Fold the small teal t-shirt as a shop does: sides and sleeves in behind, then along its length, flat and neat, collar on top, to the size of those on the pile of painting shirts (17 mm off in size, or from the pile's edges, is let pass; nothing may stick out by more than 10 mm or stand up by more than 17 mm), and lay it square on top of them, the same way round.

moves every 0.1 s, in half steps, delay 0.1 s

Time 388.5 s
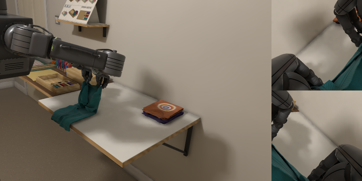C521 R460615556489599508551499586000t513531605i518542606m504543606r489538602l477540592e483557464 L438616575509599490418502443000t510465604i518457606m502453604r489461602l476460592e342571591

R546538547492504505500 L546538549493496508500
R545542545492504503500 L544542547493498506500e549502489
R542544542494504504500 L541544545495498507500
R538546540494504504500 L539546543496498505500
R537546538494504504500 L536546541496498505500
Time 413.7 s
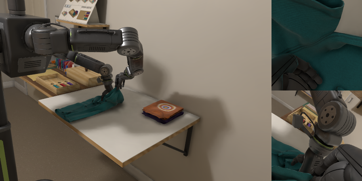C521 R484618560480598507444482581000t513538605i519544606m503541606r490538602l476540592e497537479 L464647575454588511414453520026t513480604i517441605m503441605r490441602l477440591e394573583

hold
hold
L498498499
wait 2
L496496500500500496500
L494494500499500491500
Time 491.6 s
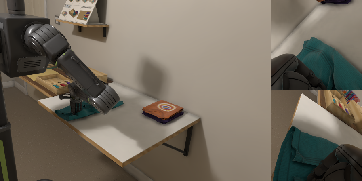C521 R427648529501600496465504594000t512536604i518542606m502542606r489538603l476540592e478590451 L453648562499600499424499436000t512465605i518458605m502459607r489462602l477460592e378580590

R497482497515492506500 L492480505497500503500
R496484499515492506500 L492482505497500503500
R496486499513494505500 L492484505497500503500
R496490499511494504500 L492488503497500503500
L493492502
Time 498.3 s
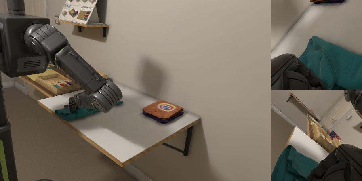C521 R425643528481593531452463580000t512536604i518542605m502543607r489538603l476540592e481582438 L447641570491599495415490449000t511465605i518458606m502458607r489462602l477460592e370572599

R497504501481502488500 L497506501
R497504503476502485500 L497508501501500498500
R497504503474502484500 L497508501
R496504505470502482500 L498508499
R499506504468502482500t507536475 L498510499501500498500
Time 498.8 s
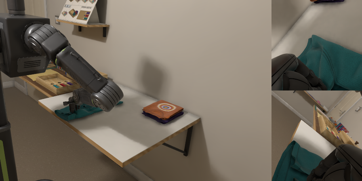C521 R425644528488597519450477584000t512537604i518542605m502543607r489538603l476540592e482583443 L447643570491599495415490449000t511465605i518458606m502458607r489462602l477460592e370572599

R496508505468502482500e507508560 L498510499
R496508505467502481500e504510563 L497510501501500498500
R496508505467502481500e501512566 L497510501
R495508507467502481500e495514569 L497510501501500498500
R493508506468502482500e494514568 L497510501
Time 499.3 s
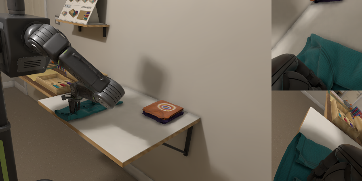C521 R425646528500600498450502587000t512537603i518542605m502543607r489538603l476540592e483585453 L447645570492600495415491449000t511465605i518458606m502458607r489462602l477460592e369574598

R495508507468502482500 L498508499503500497500
R496508505472504483500 L498508499
R496508505474504484500 L498508499
R496508505477504487500 L498506499
R496506505481502488500 L498506499
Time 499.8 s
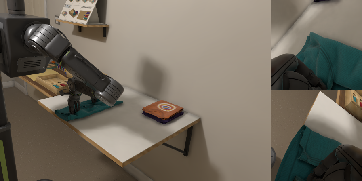C521 R425648529512597478453525585000t512538603i518542605m502543607r489538603l476540592e481588465 L447647570494600496415493448000t511465605i518458606m502458607r489462602l477460592e369575598

R497502503
hold
hold
hold
hold
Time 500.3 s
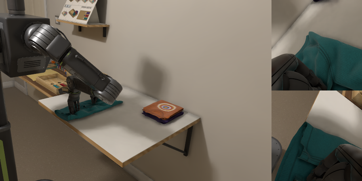C521 R425648529516594470456534583000t512538603i518542605m502543607r489538603l476540592e480589470 L447648570494600496415493448000t511465605i518458606m502458607r489462602l477460592e369575597

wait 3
Rt507534477i496477487r500501500 Lt508457473
Rt505525485i498485492m502492494r500505500l499504501 Lt505468483i498517492m502508494r500495501l499496500
Rt502503497i499501499m501505499r499511500l499510501 Lt502493495i499498499m501494499r500490501l499490501
Rt501486501i499512500m501512500r500516500l500515500 Lt501511499i499492499m500487499r500484500l499481501
Rt501483502i500516501m500513499r500512500l501513500 Lt501515499i500487499m499487499r500488500l500486500
Rt502482502i500513499r501508500l501507499 Lt502516500i500486499m500490499r500492499l501493499
Rt500493501i500505499m500504499r500505500l501505499 Lt501508500i500492500m500496499r500495500l502497499
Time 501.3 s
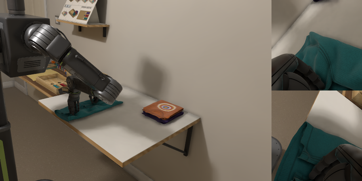C521 R425648529516594470456534583012t512528604i518553606m503553606r489553602l476554592e480589470 L447648571494600496415493448011t512472604i517450605m503447606r489448602l475444593e369575597

Ri500500499r500503500 Lt500501501i500498501r500497500
Rt500501500m500499500 Lm500501500
Rt500501500i500499500
Lt500499500
hold
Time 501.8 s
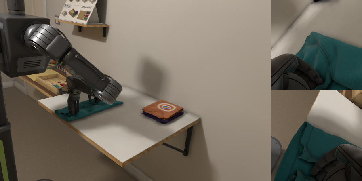C521 R425648529516594470456534583023t513522605i518557605m503557605r489557602l477559591e480589470 L447648571494600496415493448022t513478605i517443606m503444605r489443602l477441592e369575597

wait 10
L498498499
R498492499502502501500 L498492499
R498484499504504501500 L496484499499502502500
R498474499506506502500 L496474499
R497468501507508503500 L495468496497504503500
R499464502509510504500 L494464498497504503500
R502460501509510505500 L492460499497504503500
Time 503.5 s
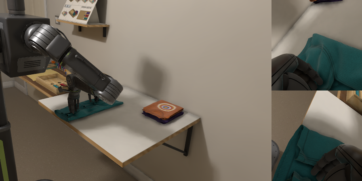C521 R425645530514595472458531585023t513522605i518557605m503557605r489557602l477559591e481588469 L447644570493600496414491450022t513478605i517443606m503444605r489443602l477441592e369574598

R509458499509512504500 L489458500499506504500e496468518
R515458499507516503500 L484456503499506504500
R522458498507518503500 L477456504498508506500
R529458498507520503500 L472458507498510506500
R536460496506522502500 L466460506498510506500
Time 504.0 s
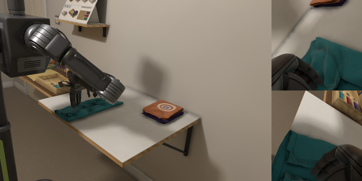C521 R427637530509597477466525591023t513522605i518557605m503557605r489557602l477559591e483586465 L444636571490599495412489453022t513478605i517443606m503444605r489443602l477441592e367568602

R540460496506524502500 L460462509498510506500
R544464495504526501500 L456462509499512504500
R548464497504526501500 L453464510497512503500
R550468498503526499500 L452468510497512503500
R549470499503526499500 L452470510499510504500
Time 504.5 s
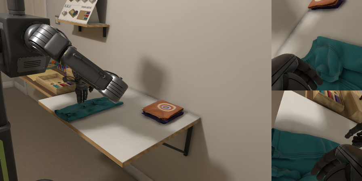C521 R435630530504598479481521596023t513522605i518557605m503557605r489557602l477559591e486582459 L436629573487599494409486460022t513478605i517443606m503444605r489443602l477441592e360563606

R548472503504526500500 L452472510499510504500
R546476502504526500500 L453474510499508504500
R541478505504524500500 L456476509499508502500
R537480503503522499500 L459478506499506502500e463476507
R535482505503520499500 L464480506499506502500
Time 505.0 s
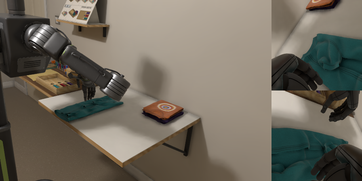C521 R444625530500598481498519598023t513522605i518557605m503557605r489557602l477559591e488578454 L427624575485599494407484466022t513478605i517443606m503444605r489443602l477441592e350558608

R531484503503518499500 L466482504499506502500
R528486504502516501500 L471484504
R522488504502514501500 L475486503499504502500
R515492501
L491494501
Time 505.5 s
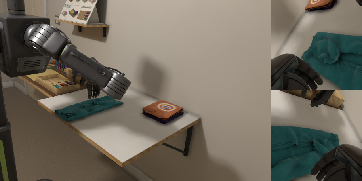C521 R450622531498598482509518598023t513522605i518557605m503557605r489557602l477559591e489575452 L422621576484599494406483469022t513478605i517443606m503444605r489443602l477441592e344555609

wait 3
R498498499
hold
Rt513506500i501510501m500504501r500501500
Rt533520493i502527499m500520504r500510502l499504500
Rt541536481i504552486m500547498r498534499l495515499
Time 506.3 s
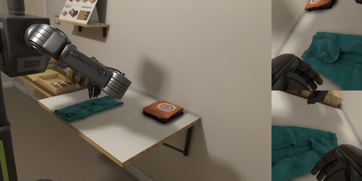C521 R451622532498598482510518598023t516523605i518559605m503557605r489557602l477559591e489575452 L421620576483598494406483469022t513478605i517443606m503444605r489443602l477441592e343554609

Rt529547468i503547480m500556487r497547491l492530492
Rt502548463i503533478m501543482r496550478l492535484
Rt491531475m501522486l495527483
Rt493514488m500509493
Rt494505497i500502498m500507493r500504495l499505495
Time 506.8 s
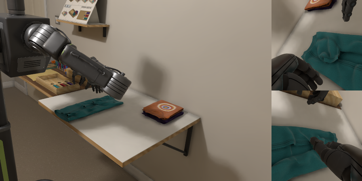C521 R451622532498598483510518598025t553582566i522619584m504621593r485618586l468598578e489575452 L421620576483598494406482469022t513478605i517443606m503444605r489443602l477441592e343554609

R499500497t496502500l499502497
R494506493504496500500t496502500
R489510489507494498500
R482516485511490500500
R477520481513488499500
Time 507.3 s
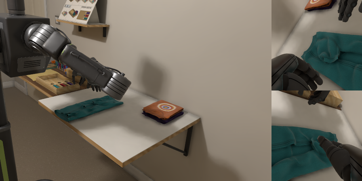C521 R450622531498599484509516598025t547587563i522621581m504628586r485622581l467603571e489575451 L421620576483598494406482469022t513478605i517443606m503444605r489443602l477441592e343554609

R474524477515486499500t501500500e494498466
R473526475515484499500
R472528472517482500500t499500500
R470530472519482501500t497501500
R470534472521482501500
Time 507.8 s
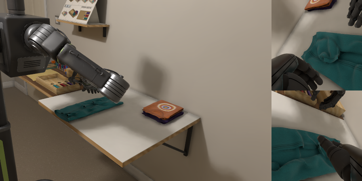C521 R446627528500600493499507600025t548587562i522621581m504628586r485622581l466603571e487575444 L421620576483598494406482469022t513478605i517443606m503444605r489443602l477441592e343554609

R468536471521480501500t499500500
R468538473521480501500t501499500
R469538473520478503500
R471540474520478503500
R473540475520478503500t501500500
